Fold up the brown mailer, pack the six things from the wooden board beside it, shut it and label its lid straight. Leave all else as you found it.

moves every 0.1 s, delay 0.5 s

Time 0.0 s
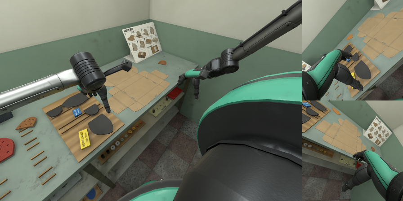C546 R549592358500600501441499581096t515488623i521606624m504606625r487607622l472604602e579477293 L454584329500600501560500420096t515512623i521394624m504394625r487393622l472396602e407541249 E463544

hold
R500503500 L500503500e499496501
R500510500e507513498 L500510500e497496502
R500519500e510523498 L499520500e496501503
R500525500e511529499 L500526500e496506504
R499527500e509529500 L500527500e497509504
R499523500e504525499 L500522500e497510504
R499521499e501523499 L499520500e497510505
R500517499e496519497 L499516499e497509505
R501510499e491511495 L500509499e497505504
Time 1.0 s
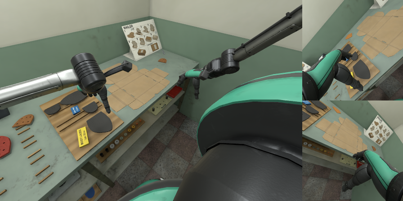C547 R550593357500600501441499581096t515488623i521606624m504606625r487607622l472604602e584479291 L455585328500600501560501420096t515512623i521394624m504394625r487393622l472396602e407535249 E463544

Re492503496 Le499499502
R500498500 L500498500
hold
hold
hold
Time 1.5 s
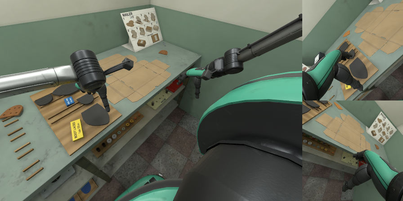C549 R553591353500600501441499581096t515488623i521606624m504606625r487607622l472604602e587477286 L458583324500600501560501420096t515512623i521394624m504394625r487393622l472396602e408528248 E463544

Lm500501500
Li498500500m500515500r500508501l500501501
Li496500500m500547485r500538496l502520507
Li495500500m501554465r502562471l505552498
Lm502540454r502552451l507562471
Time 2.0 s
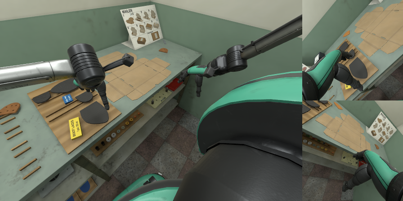C549 R553590353500600501441499581096t515488623i521606624m504606625r487607622l472604602e586476286 L458582324500600501560501420096t515512623i521394624m504394625r487393622l472396602e408526248 E463544

Li498500500m502516466r503524452l505539452
Ll502512464
Lm501501495l500499484
hold
Rm500499500 Lr500500499l500499497
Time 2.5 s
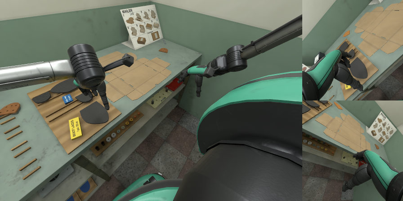C549 R553590353500600501441499581096t515488623i521606624m504606625r487607622l472604602e586476286 L458582324500600501560501420073t515512623i516396624m505452591r489456593l477450598e408526248 E463544

Ri498500500m500485500r500492501l500499501
Ri496500500m500453485r500462496l502480507
Ri495500500m501446465r502438471l505448498
Rm502460454r502448450l507438471
Ri498500500m502484466r503476452l505461452
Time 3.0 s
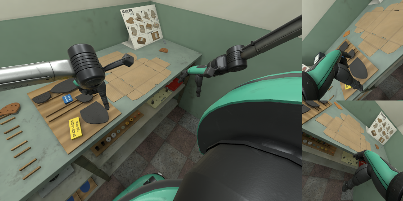C549 R553590353500600501441499581096t515488623i521606624m504606625r487607622l472604602e586476286 L458582324500600501560501420072t515512623i515394624m507456575r490460566l478461561e408526248 E463544

Rl502488464
Rm501499495l500501484
Rr500500498
Rl500501497
L502503500499501499500
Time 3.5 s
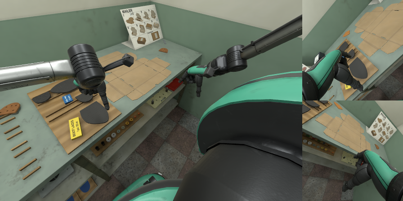C549 R553590353500600501441499581072t515488623i516604624m506545580r490540575l479538577e586476286 L458582324500600501560501420072t515512623i515394624m507456575r490460566l478461560e408526248 E463544

L505507499498502496500
L508512499497503493500e498506499
L511516499496504490500e497506498
L514520498495505488500e498507498
L519522497495505484500e497511497
L525523496495505479500e496514496
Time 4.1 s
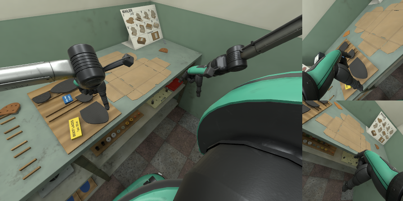C549 R553590353500600501441499581072t515488623i515606624m507544575r490540566l478539560e586476286 L459583324501600500559499419072t515512623i515394624m507456575r490460566l478461560e408527248 E463544

L532522494494504474500e494518495
L539515491494502468500e494521494
L548505488493498460500e492525490
L555488487492492452500e491528486
L555469487489486446500e491532483
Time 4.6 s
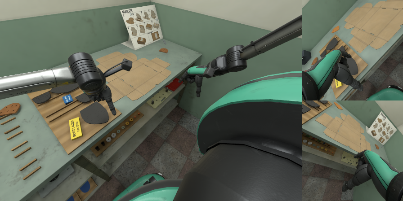C549 R553591353500600501441499581072t515488623i515606624m507544575r490540566l478539560e586477286 L467593323522597491551481416072t515512623i515394624m507456575r490460566l478461560e406533247 E463544

L546452490485482442500e491534480
L531440497482479440500e492534477
L512433506479476440500e493534475
L491433514475473439500e495534472
L470438520472471438500e496534470
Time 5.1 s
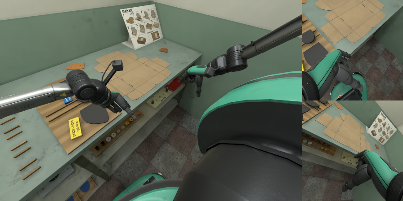C549 R553590353500600501441499581072t515488623i515606624m507544575r490540566l478539560e586476286 L493593317578560484527444422072t515512623i515394624m507456575r490460566l478461560e403545242 E463544

L450447526467469435500e498533469
L435460527462470432500
L427475524460472430500
L427491517460474429500
L433507508461477429500e504519478
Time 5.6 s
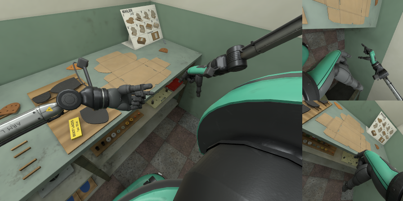C549 R553590353500600501441499581072t515488623i515606624m507544575r490540566l478539560e586476286 L501559321590462521476417450072t515512623i515394624m507456575r490460566l478461560e400561230 E463544

L441521498463479431500e503515480
L449531489466479433500e503514480
L459539480469479436500e504514481
L470541473471478440500e504512482
L480542467472478445500e504511483
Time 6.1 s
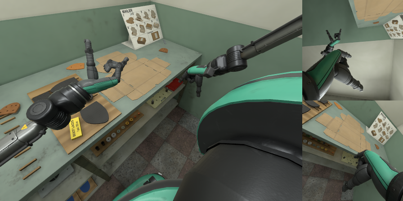C549 R553590353500600501441499581072t515488623i515606624m507544575r490540566l478539560e586476286 L464544335491447584414462467072t515512623i515394624m507456575r490460566l478461560e400572217 E463544

L488540463474478450500e504509484
L494537461476478456500e503508485
L498532460477478462500e503506487
L501527461479480467500e503505489
L504522463481481472500e502504490
